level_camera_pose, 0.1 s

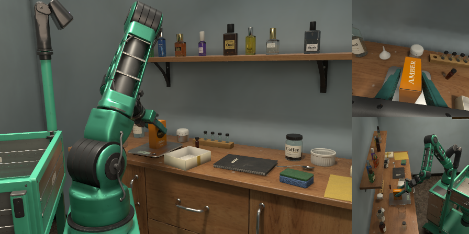R -92 361 1494, 43 60 67, 84 0 -54, 54. Camera 456, -1 20 98, 100 4 0
R477590623543560567584500446054

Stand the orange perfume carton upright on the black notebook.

R478592625544560567584500445052
